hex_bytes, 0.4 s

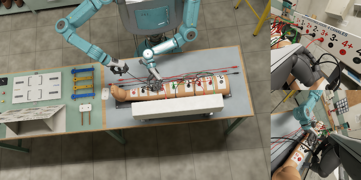R -285 1533 607, 3 92 -39, 100 0 7, 1, tips 17 34 107, 19 57 107, 7 44 66. L -116 1662 541, -38 39 -84, -90 6 43, 0, tips 20 -37 106, 18 -58 108, 6 -45 63. Base. Camera 1808, -12 94 31, 99 13 0

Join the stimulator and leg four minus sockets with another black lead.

800800800800800800FFF8008008008008008008008008007A181A823800800800FFF800800800800800800800800800800800800
